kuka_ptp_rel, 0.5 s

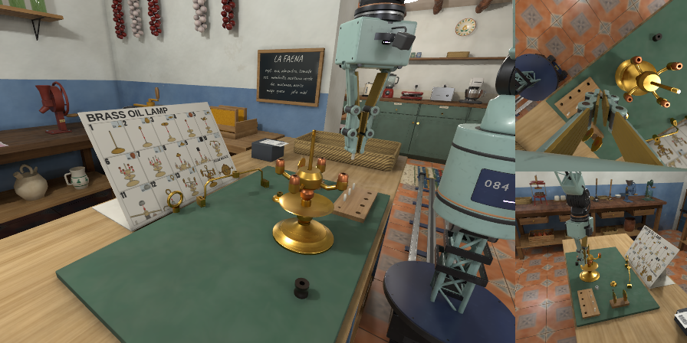R joints 34 31 115 -1 34 -78, 588 -376 222, 0 -1 -100, 70 -71 0, 6. Torso joints 162. Camera 1180 -260 355, -79 -50 -35, -55 84 3

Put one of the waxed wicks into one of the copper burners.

PTP_REL {A1 -4.34, A2 3.52, A3 -12.58, A4 0.05, A5 9.05, A6 4.29}
GRIP(0.3)
